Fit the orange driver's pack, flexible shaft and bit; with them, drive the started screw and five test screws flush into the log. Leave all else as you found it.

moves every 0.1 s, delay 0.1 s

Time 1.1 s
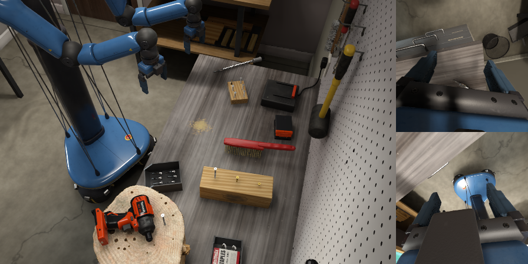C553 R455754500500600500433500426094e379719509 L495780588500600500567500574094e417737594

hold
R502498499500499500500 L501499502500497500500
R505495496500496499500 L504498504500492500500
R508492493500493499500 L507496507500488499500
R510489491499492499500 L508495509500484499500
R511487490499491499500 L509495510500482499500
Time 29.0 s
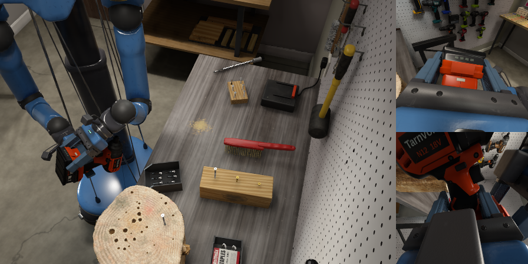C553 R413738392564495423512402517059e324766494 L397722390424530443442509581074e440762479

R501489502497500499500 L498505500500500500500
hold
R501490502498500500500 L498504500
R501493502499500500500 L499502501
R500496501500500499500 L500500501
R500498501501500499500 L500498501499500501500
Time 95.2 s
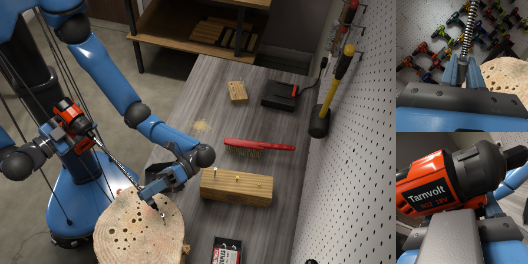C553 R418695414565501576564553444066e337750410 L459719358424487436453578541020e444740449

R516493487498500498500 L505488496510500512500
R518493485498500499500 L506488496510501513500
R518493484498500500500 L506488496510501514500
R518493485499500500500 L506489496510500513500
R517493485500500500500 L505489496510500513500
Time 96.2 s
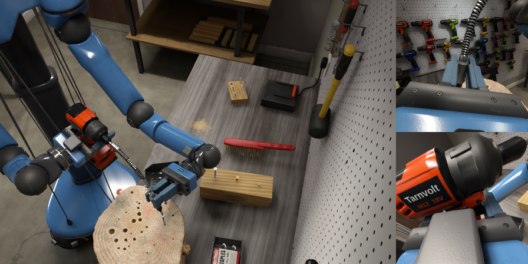C553 R435687399565501576570539440067e349734400 L467711351432480429427526563020e448736446

R515493487499501499500 L506493495510501513500
R513493489499500499500 L505494496508501511500
R510493492499500500500 L504495497506500509500
R505495496
L499496502501500502500
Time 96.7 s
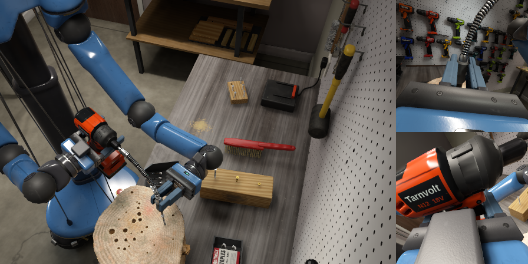C553 R442685393565500576571535439066e354726395 L471710348436479426424501565020e449734445

hold
hold
L498497502
L498498501
R499499501 L498499501
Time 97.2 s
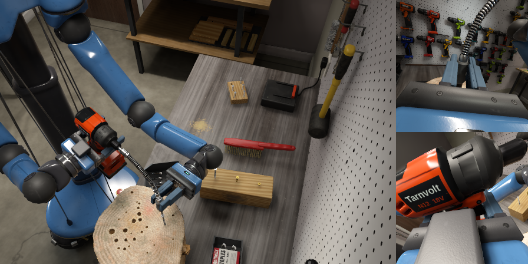C553 R442684393565501576571536439066e354725395 L471710348437479425424500565020e449734445

R499500501 L498501502
R499500501 L498503502
R499500501 L498504502
hold
hold
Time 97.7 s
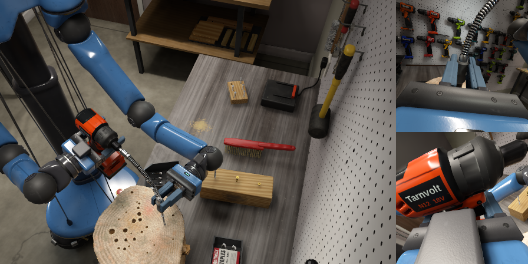C553 R442685393565500576571536439066e354726395 L471711348437478426424501565020e449733445

L498503501501501500500
hold
R500499500500500501490
R500500500
hold
R500501500 L498504501
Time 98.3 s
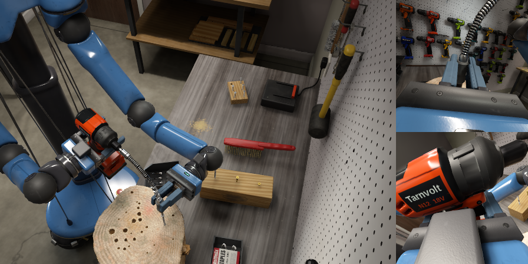C553 R442686393565500576571535439066e354726395 L471711348436478426424501565020e449733445

R500502499 L498505501
R500503499 L498507501
R500503499 L498507501
R500503499 L498507501
R500502499 L498507501
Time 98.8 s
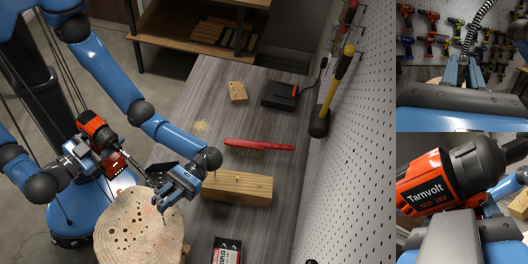C553 R442687393565501576571535439061e353727396 L471712348437478426424501565020e449733445

R500502499 L498507501
R500503500 L498507501
R500503500 L498507501
R501502499 L498507501
R501502499 L498507501
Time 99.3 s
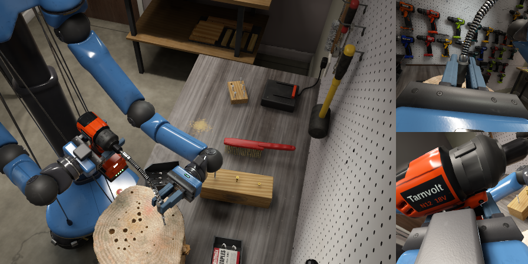C553 R442689393565501576571535439061e353728396 L471714348437478426424501565020e449734445

R500502499 L498507501
R500503500 L498507501
R500503499 L498507501
R500502499 L498507501
R500502499 L498507500
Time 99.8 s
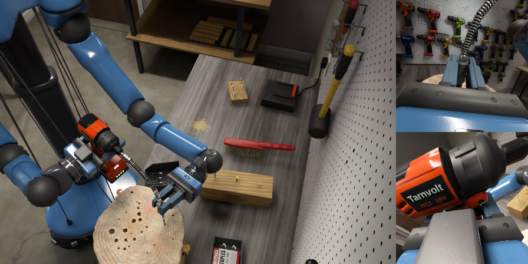C553 R442690393565501576571535439061e353728396 L471715348437478426424501565020e449734445

R501502500 L498507500
R501503500 L498507501
R500503499 L498507501
R500503499 L498507501
R500503499 L498507500
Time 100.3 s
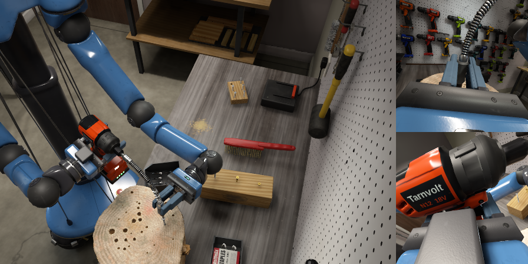C553 R442692393565501576571534439061e352729397 L471717348437478426424501565020e449734445

R500505499502500501510 L498507500
R500505499502500501506 L498507501
R501504499501500502500 L498507501
hold
hold
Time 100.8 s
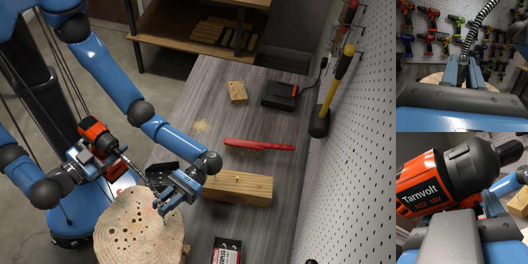C553 R442694393565500576571534439070e352730397 L471718348437478426424501565020e449734445

hold
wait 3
R500500499501500502489
hold
R501501499 L498507500
R501502499 L498508500
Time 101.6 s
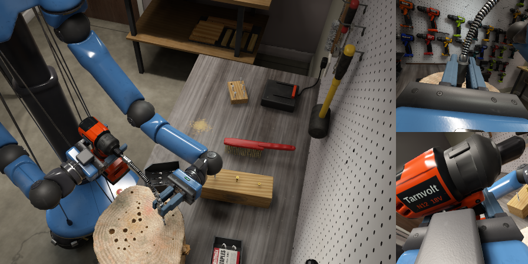C553 R442694393565500576571535439066e351730397 L471718348437478426424502565020e449734445

L498509500
R500502498 L498509500
R500502498 L498509500
R501503498 L498510500
R501502499 L498510500
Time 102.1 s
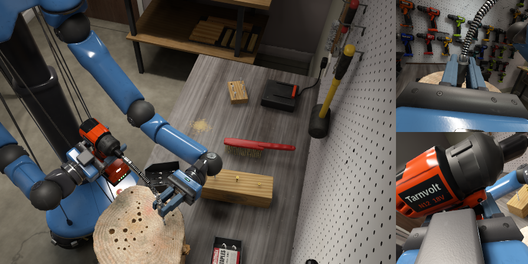C553 R442696393565500576571535439062e351731398 L471719348437478426424501565020e449734445

R501502499 L498510500
R501503498 L498511500
R501503498 L498511500
R500503498 L498511500
R501503498 L498511500
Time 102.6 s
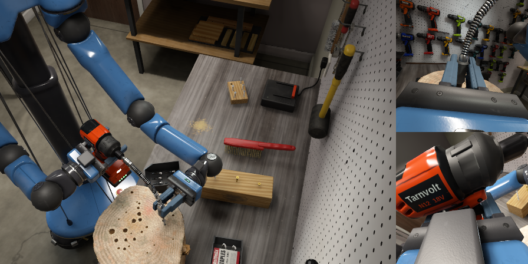C553 R442697393565500576571535439062e351731398 L471720349437478426424502565020e449734445

R501503498 L498512500
L498512500
R501502499 L498512500
R501503498 L498513500
R501503498 L498513500
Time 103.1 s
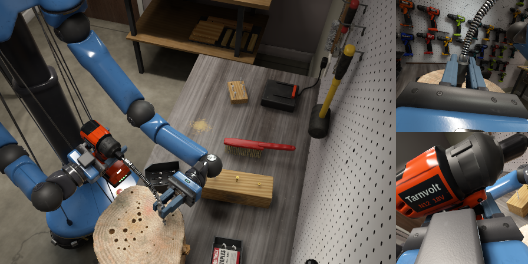C553 R442698393565500576571535439062e351732398 L471722349437478426424502565020e449734445

R501503498 L498513500
R501503498 L498514499
R502503498 L498514499
R502503497 L498514499
R502503497 L498515499
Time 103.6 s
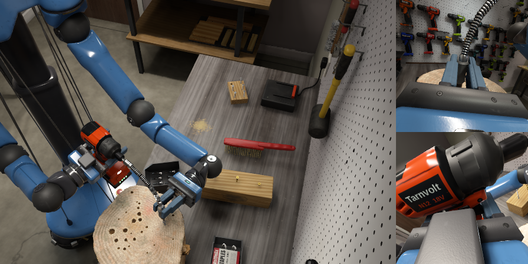C553 R442700394565500576571535439062e350732399 L471723349437477426424502565020e449733445

R501503497 L498515499
R501503498 L498515500
R502503497 L498516499
R502503497 L498516499
R502503497 L498517499
